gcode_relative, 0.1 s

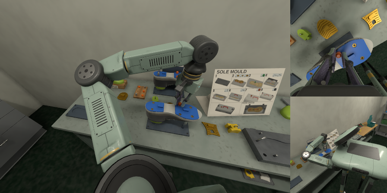R 510 -253 993, 0 0 -100, -85 -52 0, 17. Base. Head -12 45. Camera 236 -17 1349, 69 -15 -71, -21 -98 0

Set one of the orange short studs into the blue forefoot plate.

G91 G1 X0.0 Y0.0 Z1.0 A-0.4 B0.1 C11.5 S27.0
